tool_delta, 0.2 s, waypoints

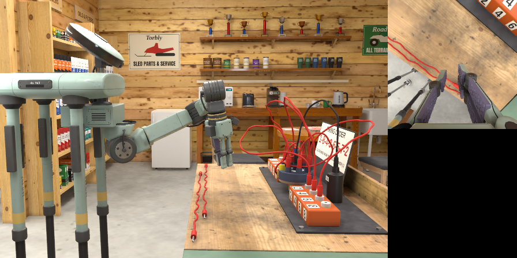R 100 266 1259, 14 99 8, 56 -1 -83, 24. Base. Camera 432, 0 12 99, 100 0 0

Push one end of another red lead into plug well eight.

R455498502504487468500 B500500500
